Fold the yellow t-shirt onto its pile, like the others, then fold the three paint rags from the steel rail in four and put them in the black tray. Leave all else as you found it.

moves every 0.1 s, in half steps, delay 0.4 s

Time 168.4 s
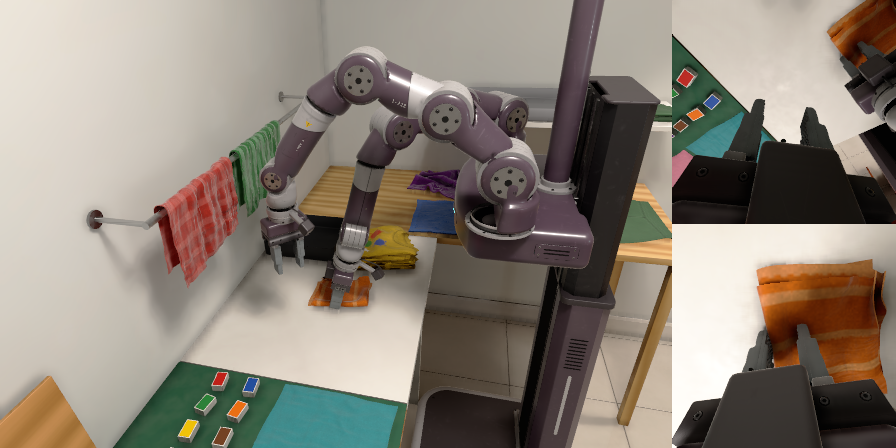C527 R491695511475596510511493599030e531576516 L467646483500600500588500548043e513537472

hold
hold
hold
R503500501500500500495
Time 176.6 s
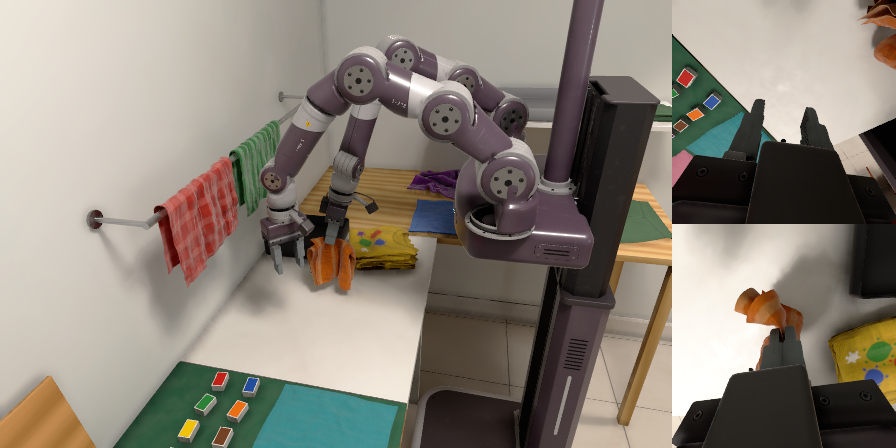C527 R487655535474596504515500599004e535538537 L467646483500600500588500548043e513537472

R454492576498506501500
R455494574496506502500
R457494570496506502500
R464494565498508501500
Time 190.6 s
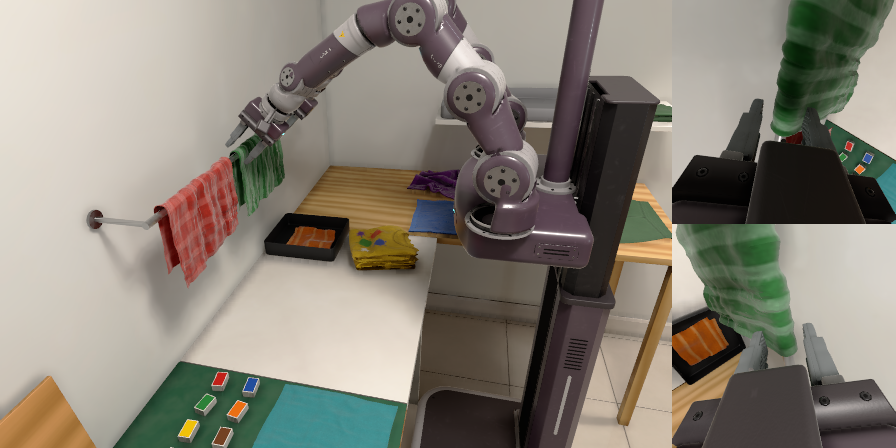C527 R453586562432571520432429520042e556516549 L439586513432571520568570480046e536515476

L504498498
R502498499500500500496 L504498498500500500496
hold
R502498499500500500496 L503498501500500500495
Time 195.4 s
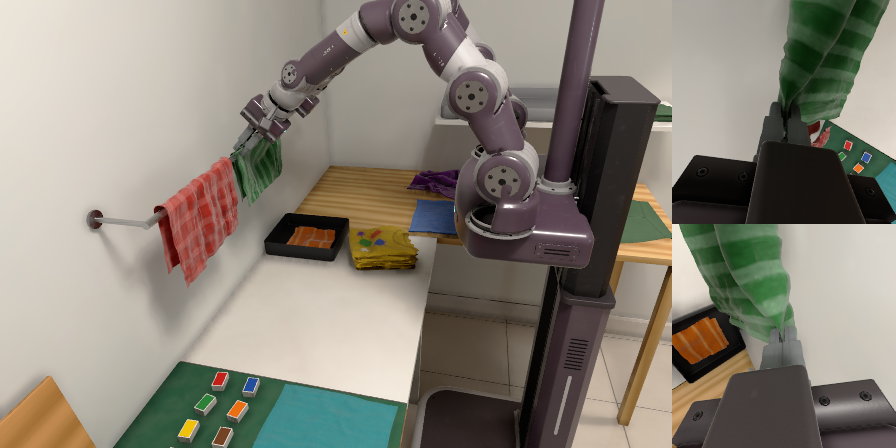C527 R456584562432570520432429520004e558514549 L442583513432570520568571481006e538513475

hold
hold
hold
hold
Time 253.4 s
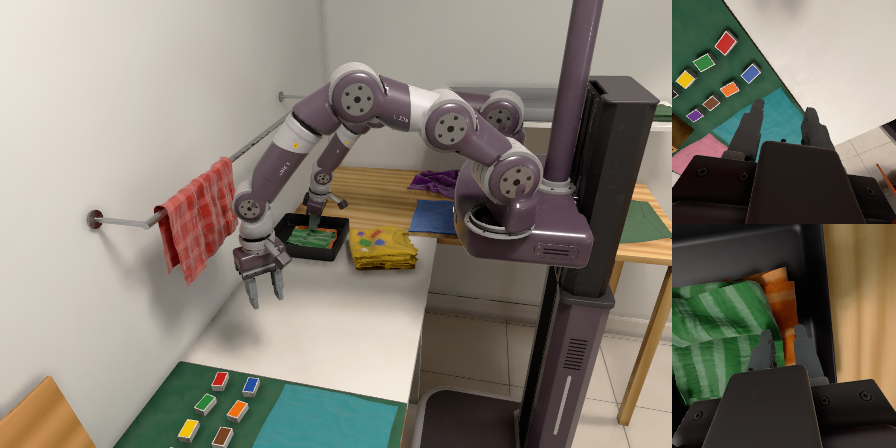C527 R473687609481595526527480594024e528580577 L457646452500600500588500548044e509541454

R515454484503502497505
R518450476
R520440471502500495503
R521432464502500495500
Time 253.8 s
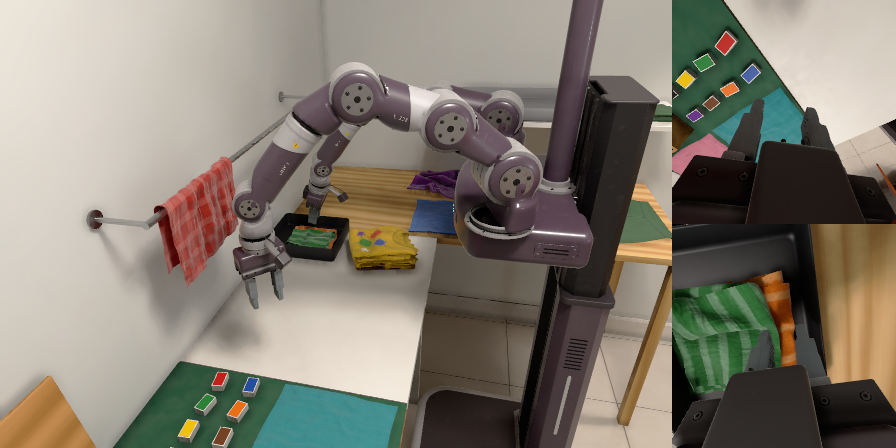C527 R474679608481594527527479594028e528572576 L457646452500600500588500548044e508541454

R520430458501500493503
R517432455503496492500
R512434455503494492503
R508438455502494495500
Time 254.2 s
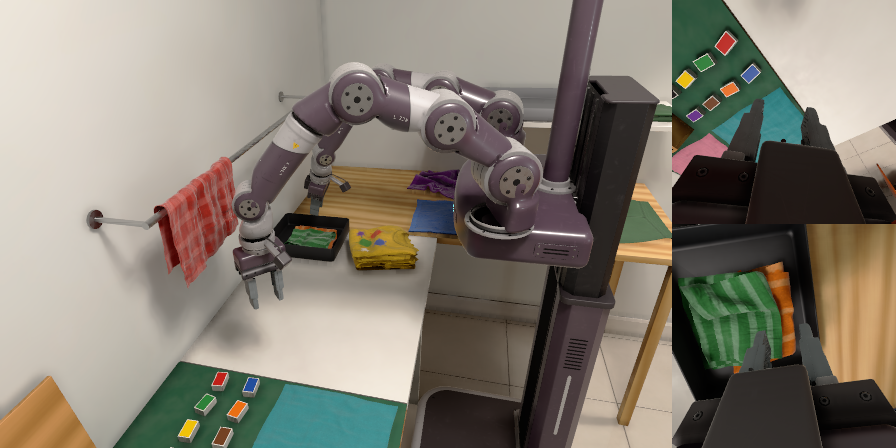C527 R477666602483594529527477593035e530559572 L457646452500600500588500548044e508541454

R506444455500494496503
R504454461500494496500
R503466468500496496500
R502482481
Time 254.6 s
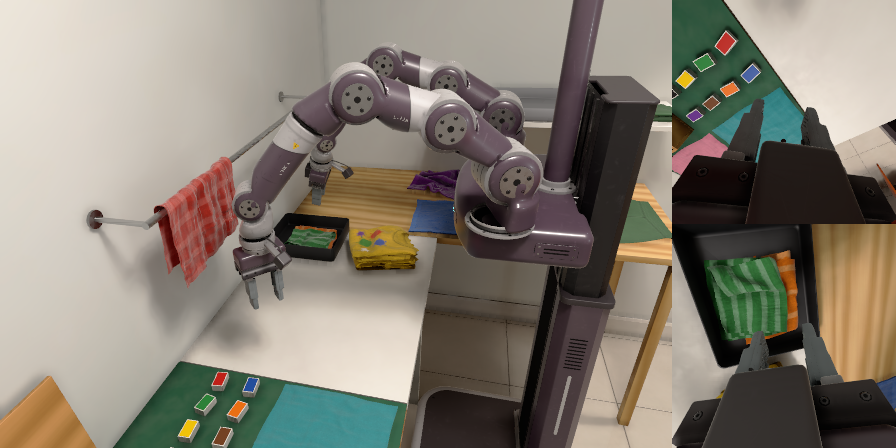C527 R479652593486594530523474594041e533546564 L457646452500600500588500548044e508541454

R501492493
hold
hold
R506494495501496502500 L501488497499508503500
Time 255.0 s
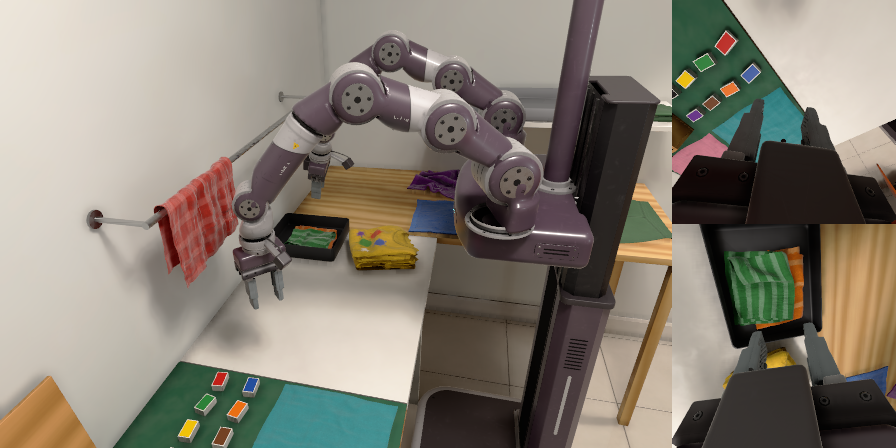C527 R480645586488595530519473594044e534541560 L457646452500600500588500548044e508541454

R513490485499494503500 L497478495500514504500
R518486476498492505500 L496468491498520505500
R518482472497490508500 L495462489499526507500
R521480468497488508500 L494458487500530509500
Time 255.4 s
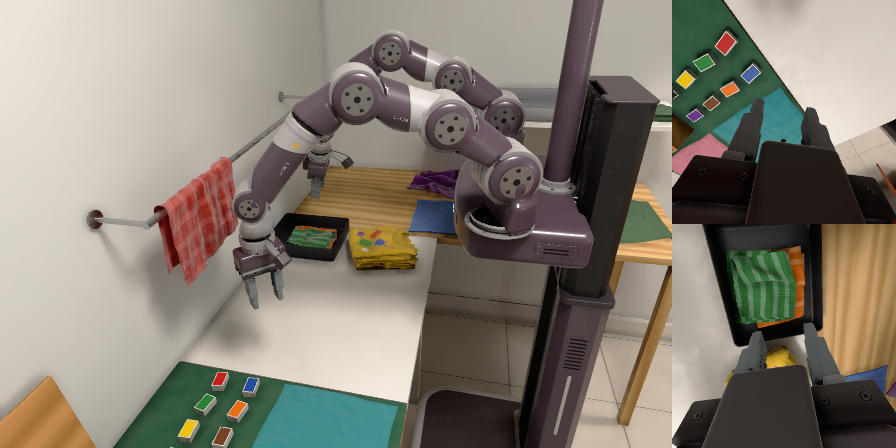C527 R480645585487595530518473594044e535540559 L457645452499600500589501546044e509540454

R524478465496488506500 L492456488498530510500
R525478464497488508500 L492454486498532510500
R525478464497488508500 L492452486498534510500
R525480464497488508500 L492452486499534512500
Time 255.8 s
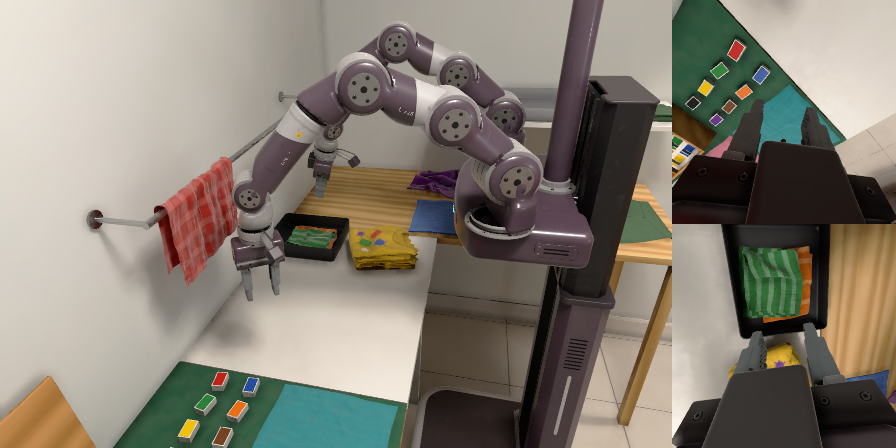C527 R483641579481594527513475596044e539534557 L456638449494600500595506529044e512535453

R524480465497488508500 L492454486499532512500
R523480468496488506500 L492456488500530509500
R522482470496490506503 L493460490499526507503
R518486476498492505500 L494468492499522507500
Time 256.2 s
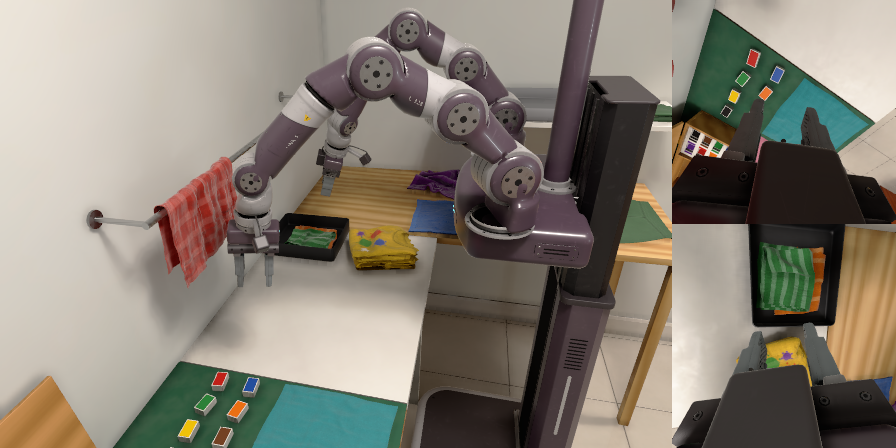C527 R488637572473593524505477597044e545527554 L453628446486599501599514505044e517529451

R514490483498492505500 L497474493498516505500
R509494491 L499486498499508503500
R505498497
L501498502
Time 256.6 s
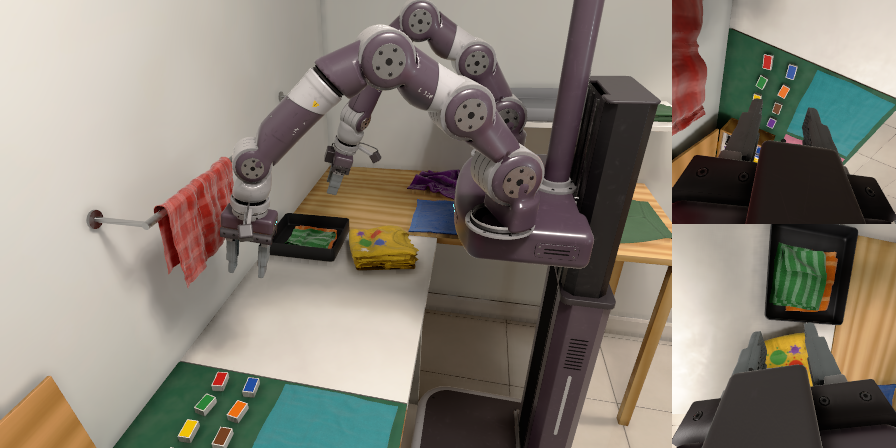C527 R492633565466592520499479598047e550522551 L451620444481598504597520485047e520526449

hold
hold
hold
hold
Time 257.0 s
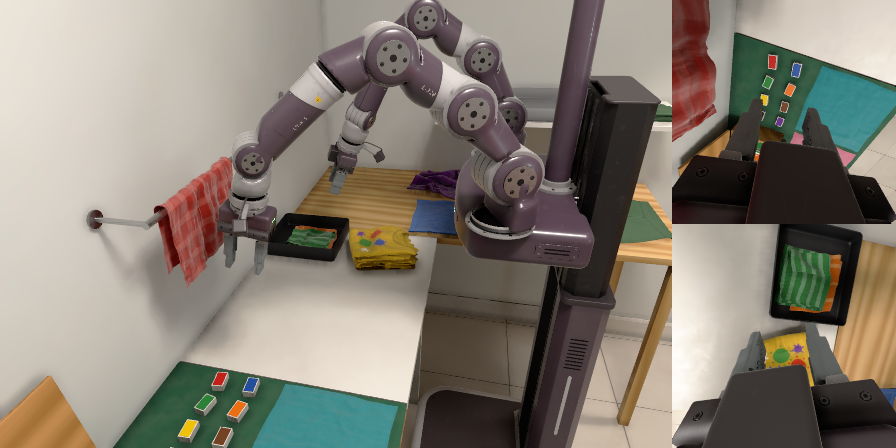C527 R493632564465592518497479598047e552522551 L451619443480598504596521481047e521525449

hold
R499498498
R492496493501496502500
R484492485501492506500
R476486476498486510500
R468482464497482512500
R462480451497478512500e495500485 Le498504501
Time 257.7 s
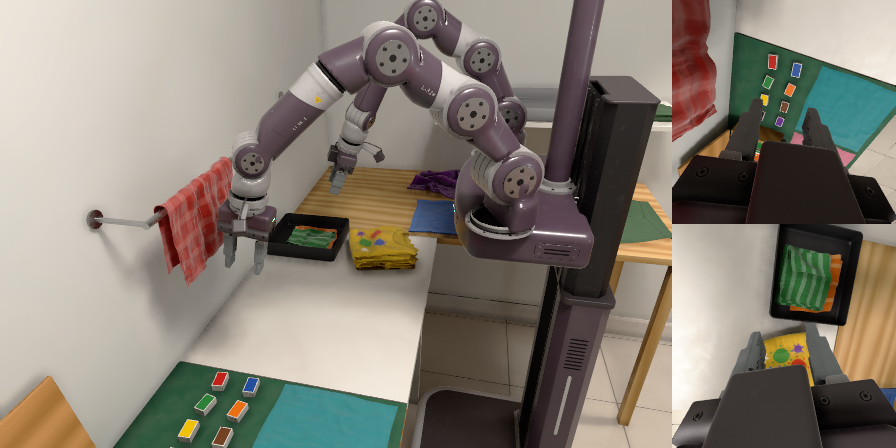C527 R492632563465592518497479598047e551522550 L451619443480598504596521481047e521525449

R459476440498474514500e494498483
R460476428495470513500e496498482
R463474416492466512500
R472472405493462510500
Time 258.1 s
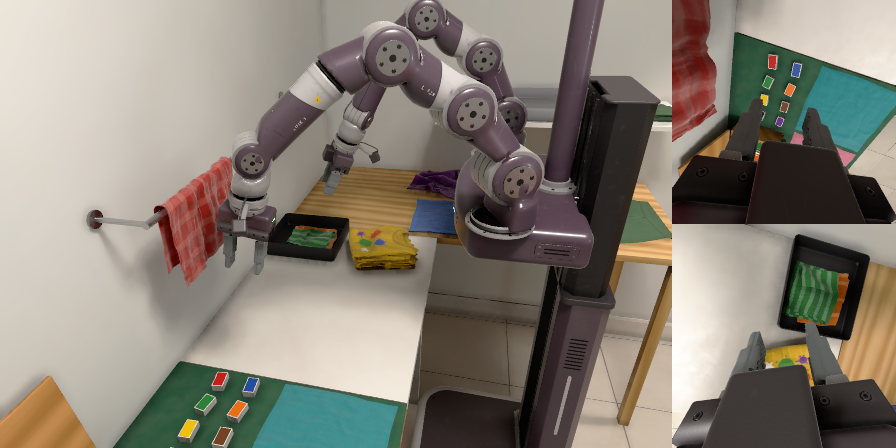C527 R486629557457589513487479597047e552522548 L451619443480598504596521481047e521525449

R483474400494458505500
R495478399494458501500e495496476
R508482402498458496500e504502474 L503498501
R520486409504458494500e510504473 Le497496499
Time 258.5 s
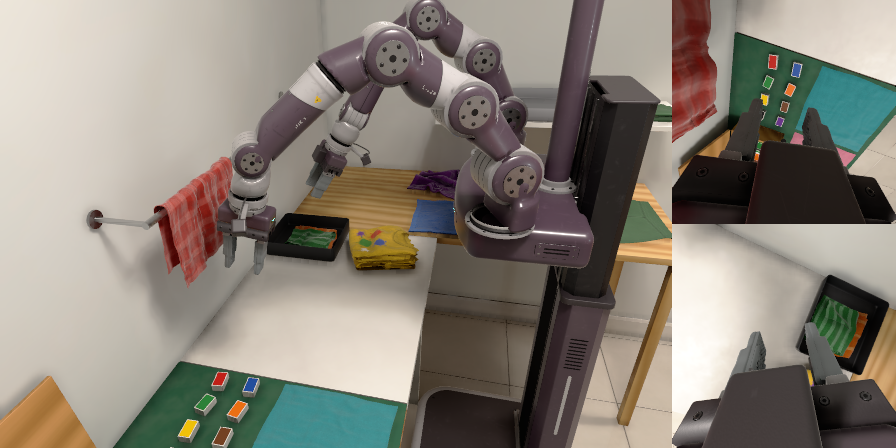C527 R477625540447585499467481592047e551521543 L451619443480598504596521481047e521525449

R526488422509460491500e508502474
R528490437516462491500e505500473
R528492452520466491500e505502473
R523490468525472493500
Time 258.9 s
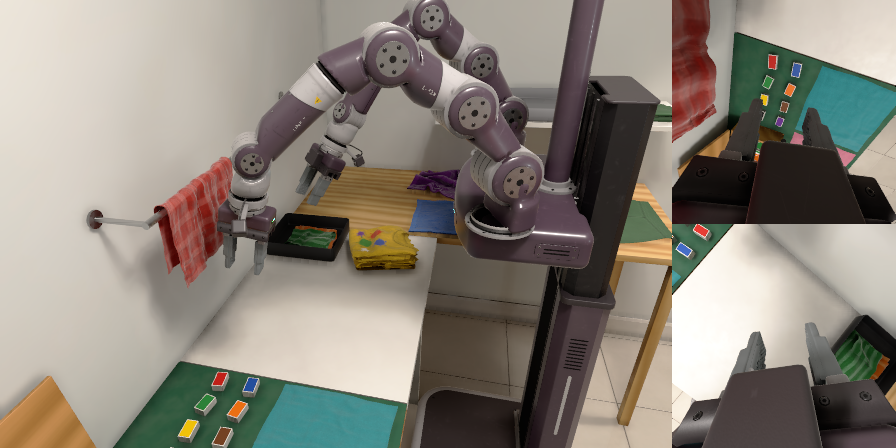C527 R477621519451585482440482578047e552521537 L451619443480598504596521481047e521525449

R514488483530478499500
R506482493533480505500
R495476498535484508500
R486470502533488514500
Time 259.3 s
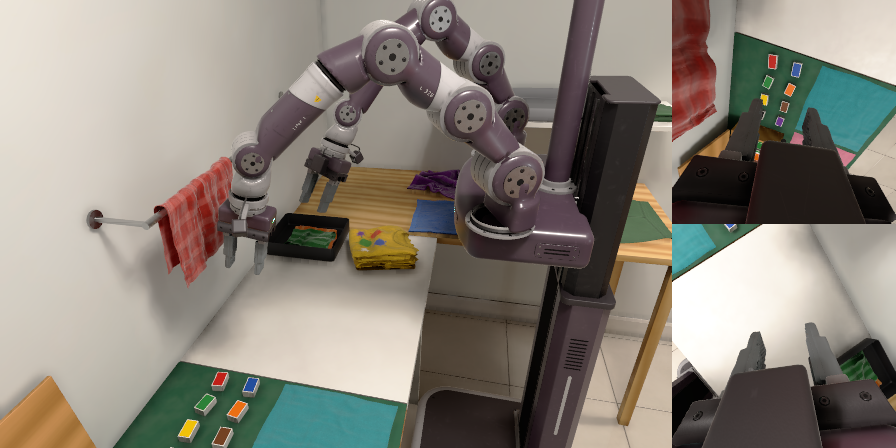C527 R482619506462591482421478557047e554521532 L451619443480598504596521481047e521525449

R477464502530492517500
R474460501526494519500
R472458497523494520500
R474460496519496522500
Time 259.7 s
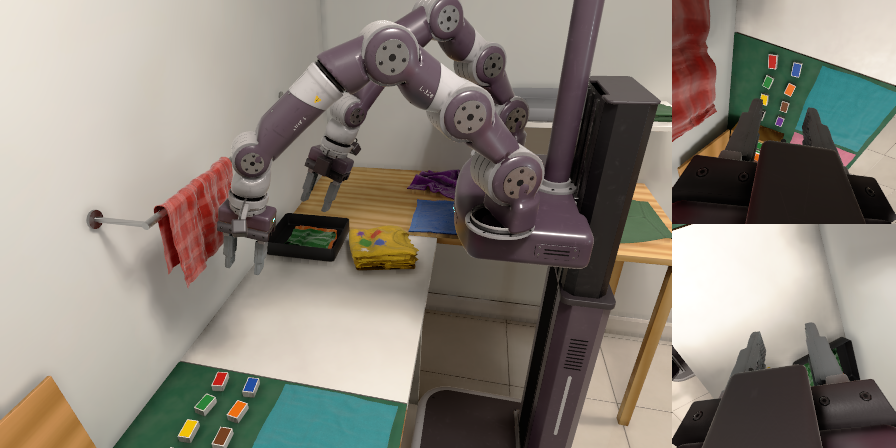C527 R482615504460592499415464539047e556520526 L451619443480598504596521481047e521525449

R478464495514498520500
R484468494510498517500
R489476496508498512500
R495488498
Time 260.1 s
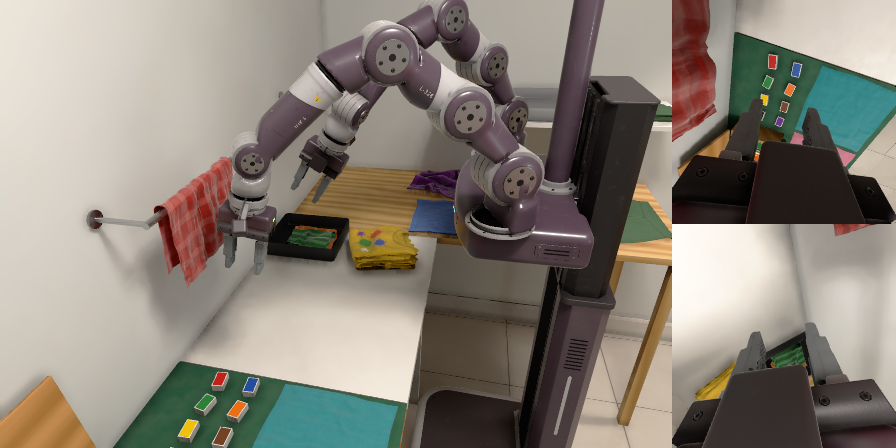C527 R476607503448584513420446527047e558520523 L451619443480598504596521481047e521525449

hold
hold
hold
hold
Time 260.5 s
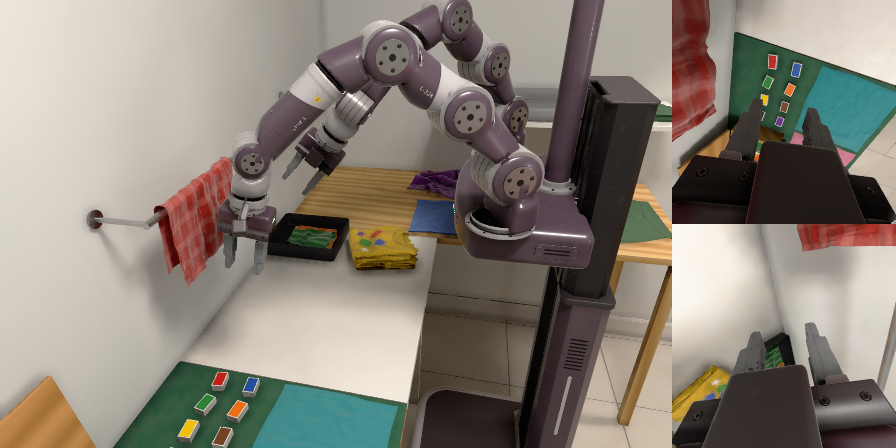C527 R472602502439577518426436522047e558521521 L451619443480598504596521481047e521525449

hold
R503496503
hold
R503498503
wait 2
R503496501501500502500 L503494501501502502500
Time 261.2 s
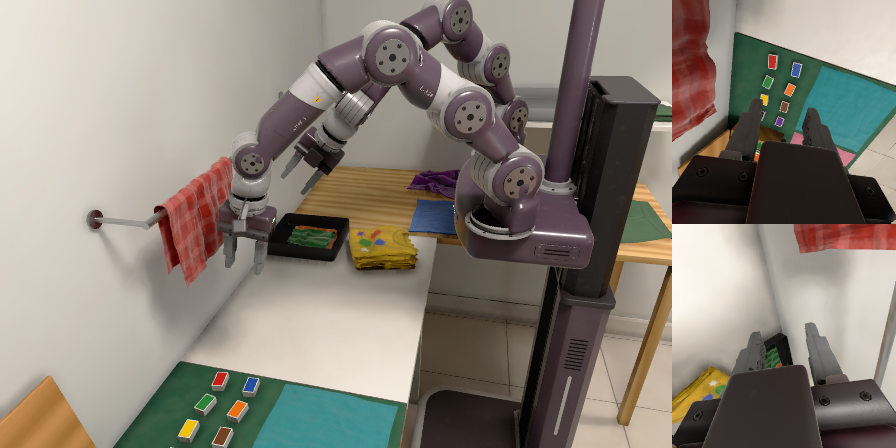C527 R472601502439577518426436522047e558520522 L451619443480598504596521481047e521525449

R499490498500500504500 L500484500503502505500
R493484494500500504500 L499472498503502512500
R487478491503500505500 L497462497503502516500
R483474488503500507500 L493456494505504520500
R478472486502500510500 L489450494506504523500
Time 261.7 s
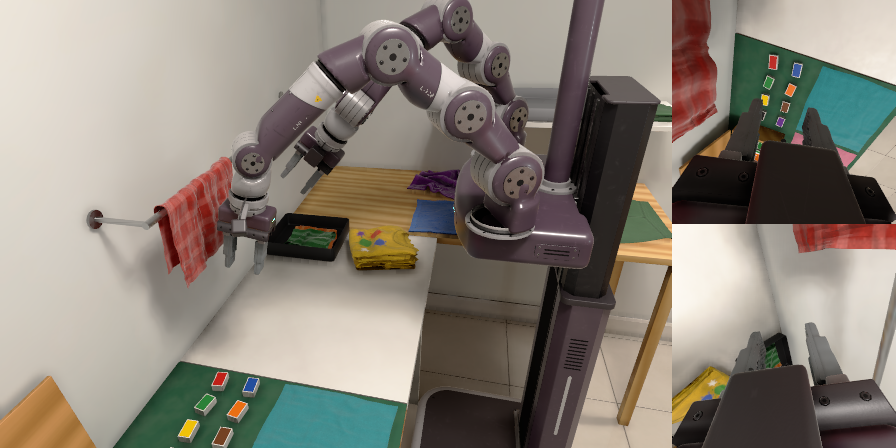C527 R472601502438576518427435522047e559520521 L451618443478597505596522481047e521524449

R474470486503500512500 L485446496505504526500
R471468485503498512500 L484444499505506526500
R469468486503498512500 L482444499506506528500
R469468486503500512500 L479446498507506530500
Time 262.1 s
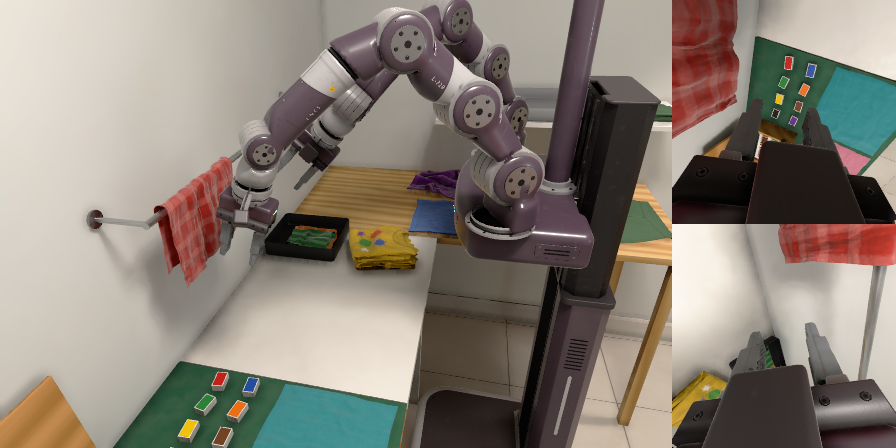C527 R467596499434573520430431520047e558521520 L449609442465593509591536479047e528519448

R467468485501500513500 L478448499507506530500
R467470485501500513500 L476450500510504531500
R467474486503500512500e490510493 L474452501511500533500e520508495
R471478489502500510500e483514488 L474460501507500530500e524530500
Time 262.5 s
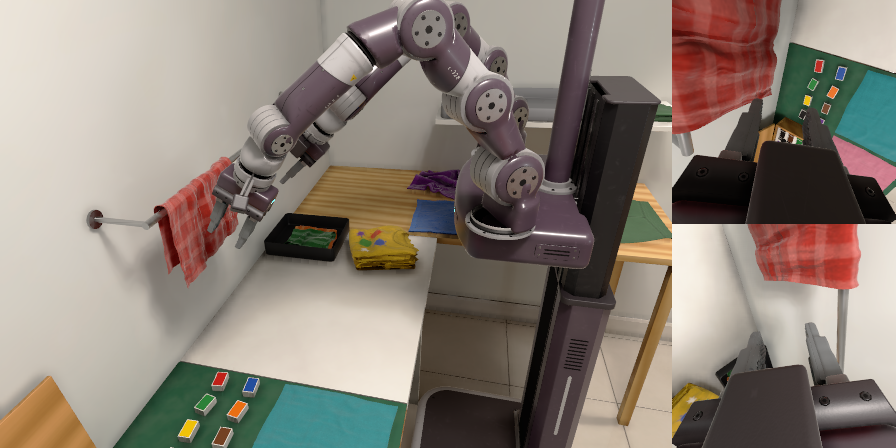C527 R460589496429567521436425518047e556524518 L444597441447583515580555478047e534515447

R477484493502500508500e485516491 L481470502506500523500e526550504
R480484496502500508500e488516492 L485476505507500519500e524556504
R478484495502500508500e488518492 L483478506506500522500e521562503
R472482493502500510500e485522491 L478478506506500523500e517568503
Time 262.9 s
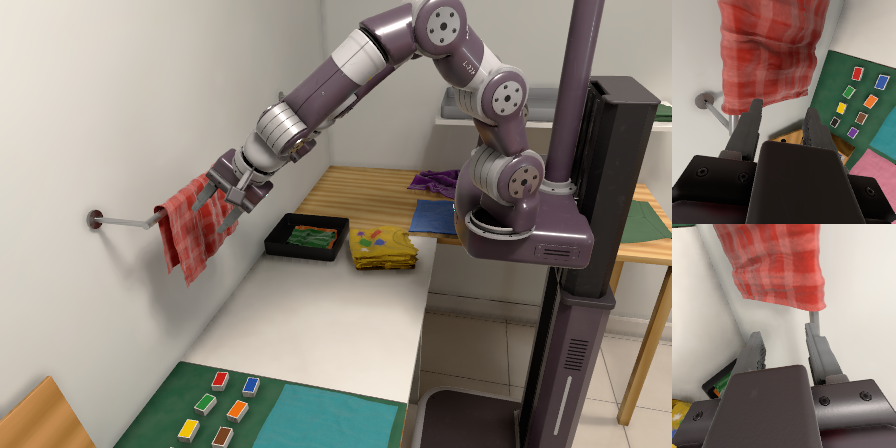C527 R453584492424561523442421517047e552527515 L438588441430568521566573481047e538517446

R475486494503500507500e485524491 L478480504507500521500e512566501
R480488494503498505500e491516495 L480482505507500519500e507558501
R488490497501498506500e492510497 L489488505504500514500e505540502
Re497506497 Le503518501
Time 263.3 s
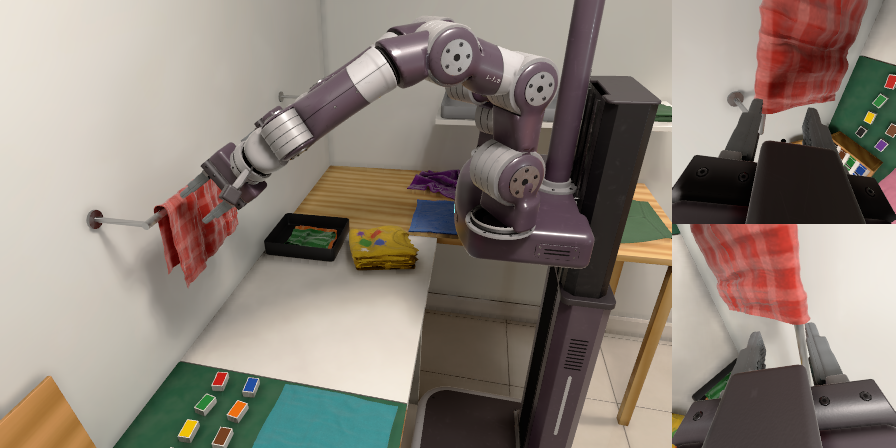C527 R447581491420556524446417516047e550531513 L434582442420555523553583484047e543529447

L503496503
hold
hold
hold
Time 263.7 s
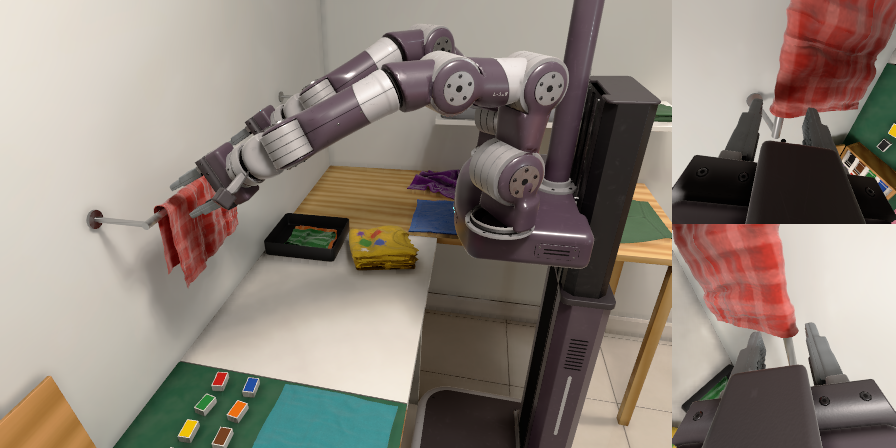C527 R444580490419553524449415515047e548533512 L430580442415547525545588487047e544538447

hold
R501498502
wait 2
R499500503499500498503 L497500503501500502503
R492504502498500496505 L491504504500500504505
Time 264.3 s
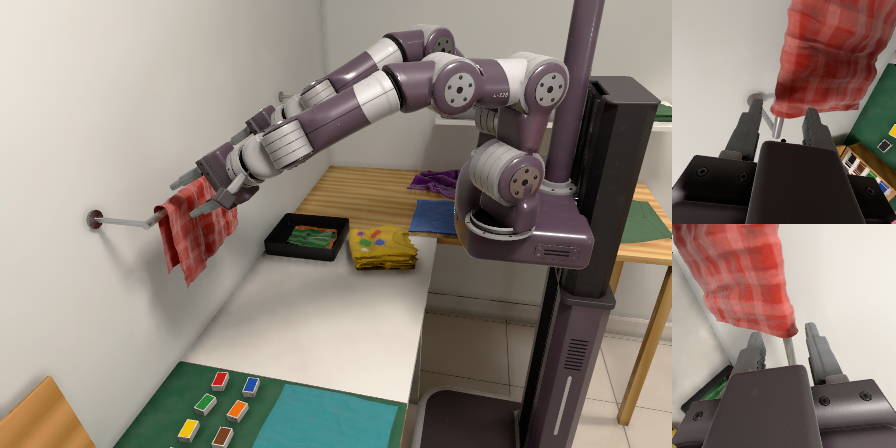C527 R444580490418553524449415515047e548534512 L430580442415547525545588487047e544538447

R484508503499500494500 L486510504501500506500
R480512505498500492500 L483512506503500507500
R479514507497500493500 L478514510503500507500
R477516508497500495500 L476512511501500506500
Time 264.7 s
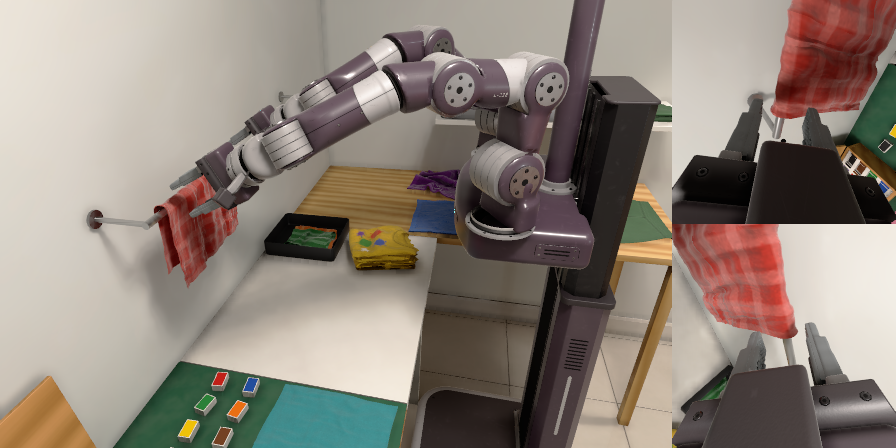C527 R443580490419554523448416515052e547535512 L430581442415546525544589487052e544539447

R476516509 L476512509
R476518509 L474512510
R480516509 L476510511
R484512509 L482506508
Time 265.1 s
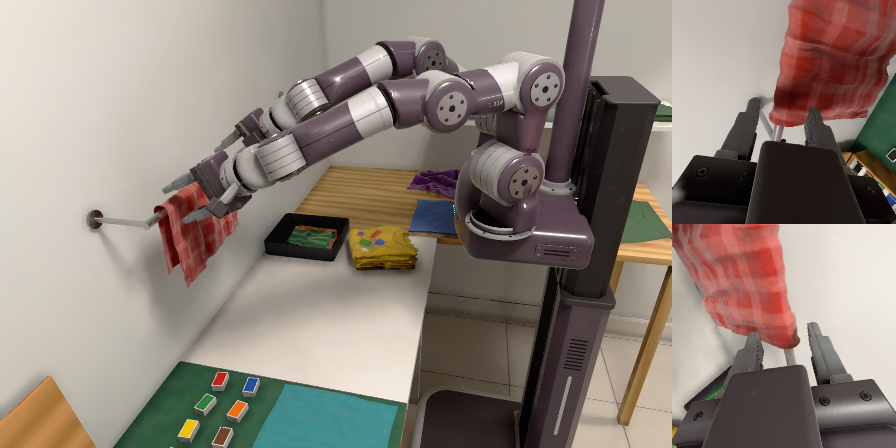C527 R438583491422558523444419516052e542542512 L425584444413542526540591488052e541547447

R494504505 L493502503
R502500504 L501496502
hold
hold
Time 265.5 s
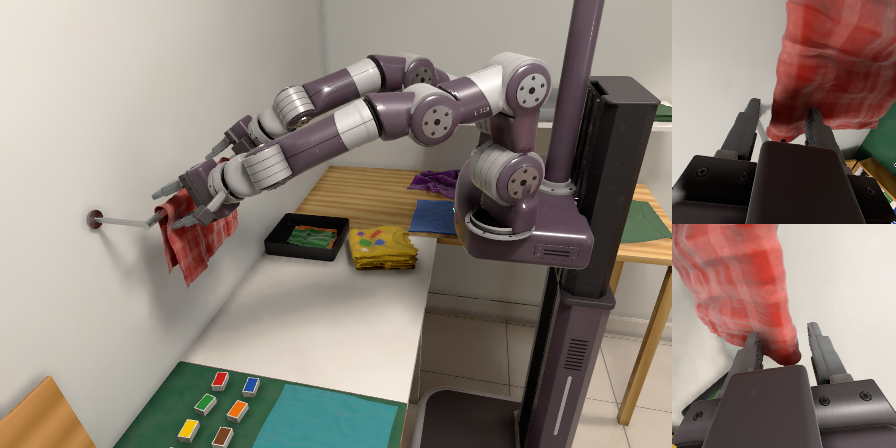C527 R432587492423559523443419516052e538549512 L419587445413541526539591488052e535550447

hold
hold
hold
hold
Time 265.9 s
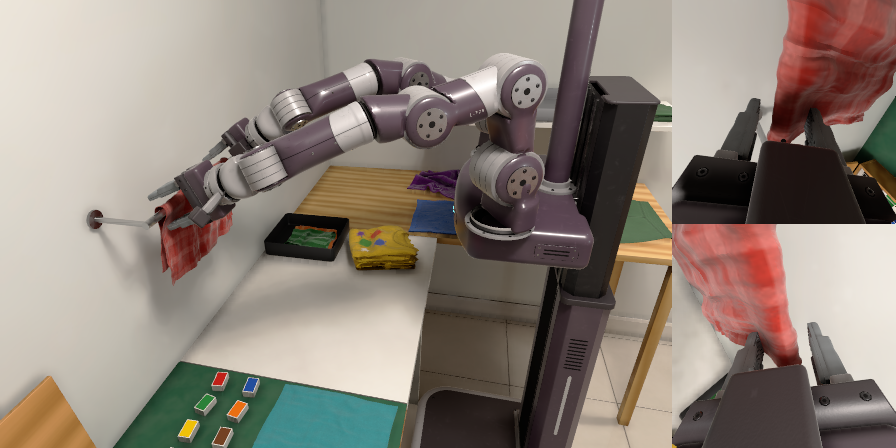C527 R432588492422559523443419516052e538549512 L418587445413541526539591488052e535550447

hold
hold
hold
hold
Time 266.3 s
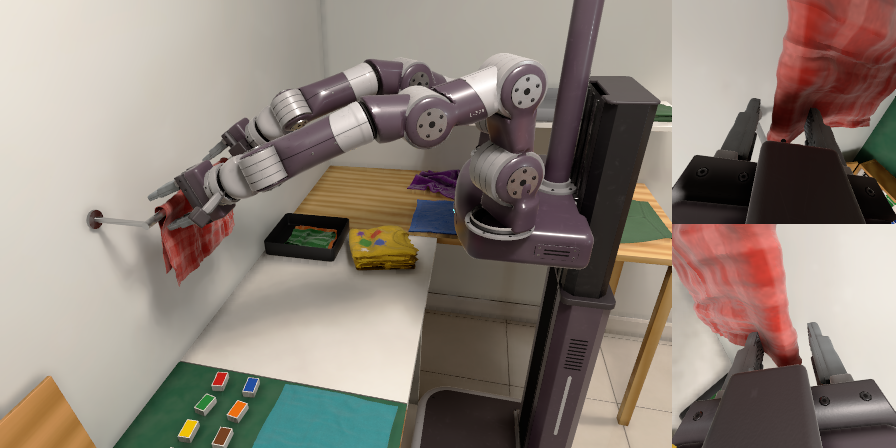C527 R432588493422559523443419516052e538549512 L418587445413541526539591488052e535550447

hold
hold
hold
hold
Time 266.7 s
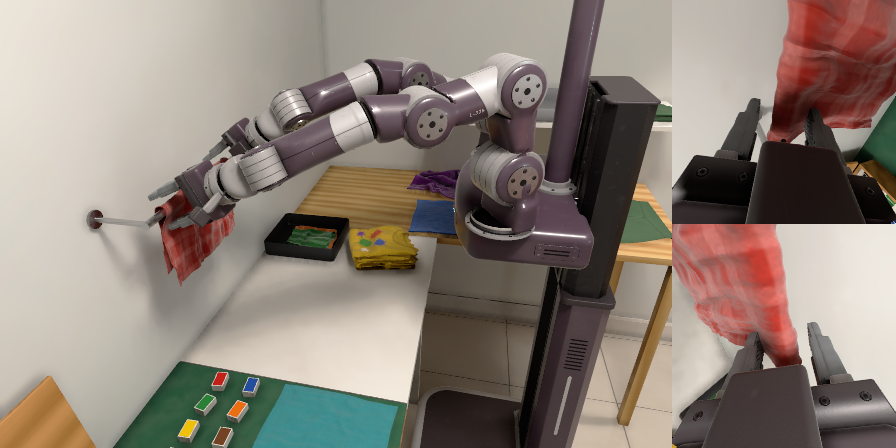C527 R432588492422559523443419516052e538549512 L418587445413541526539591488052e535550447

hold
hold
hold
hold
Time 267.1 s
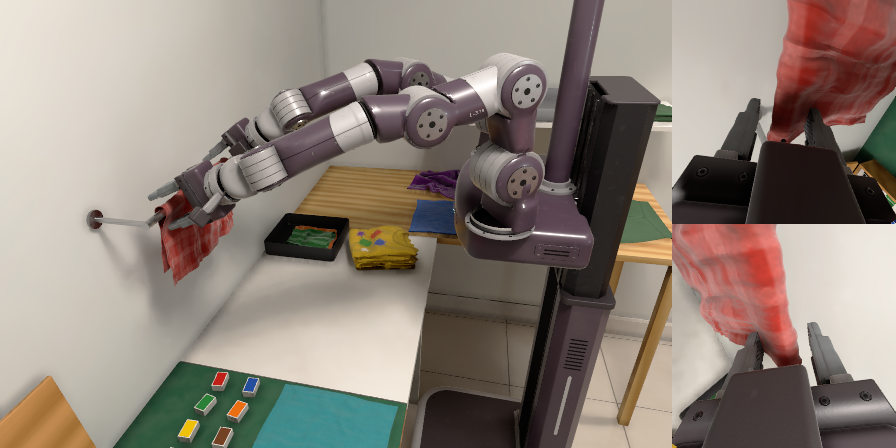C527 R432588492422559523443419516052e538549512 L418587445413541526539591488052e535550447

hold
hold
hold
hold
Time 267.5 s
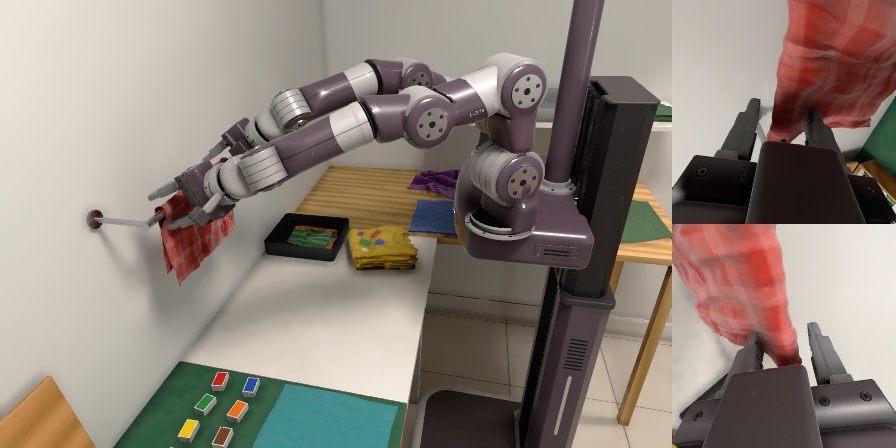C527 R432588492422559523443419516052e538549512 L418587445413541526539591488052e535550447

hold
hold
R503498501500500500496 L503498503500500500496
hold
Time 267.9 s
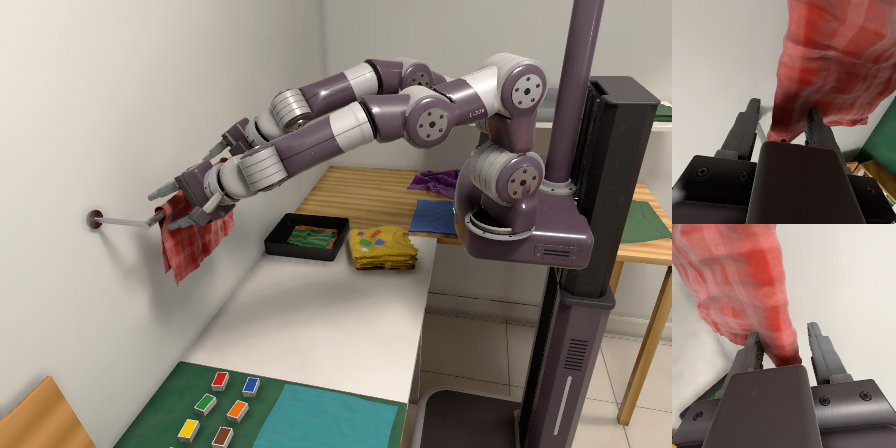C527 R432588492422559523443419516052e538549512 L418587445413541526539591488052e535550447

R505498502500500500496
L503496501500500500496
hold
R503498503 L503498501501500502496
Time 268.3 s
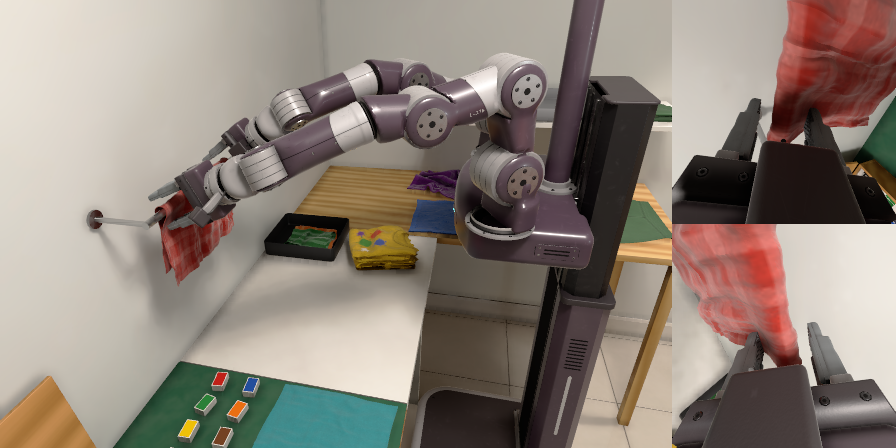C527 R432588492423559523443419516052e538550512 L418587446413541526539591488048e535550447

R503498503500500500496 L503498503
L503498503500500500496
R503496503500500500496
hold
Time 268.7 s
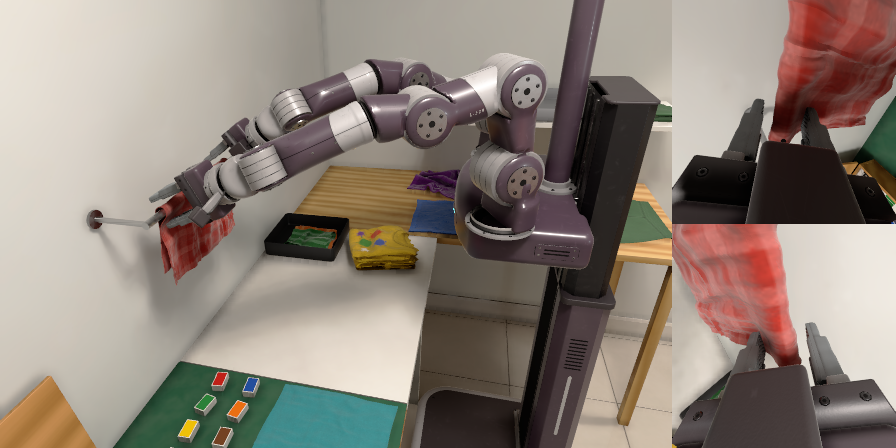C527 R432588492423559523443419516048e538550512 L418587445412541526539591489040e535551447

R503498503499500503496 L503496501
L503496501500500500496
R505498502500500500496
L503498503498500501496
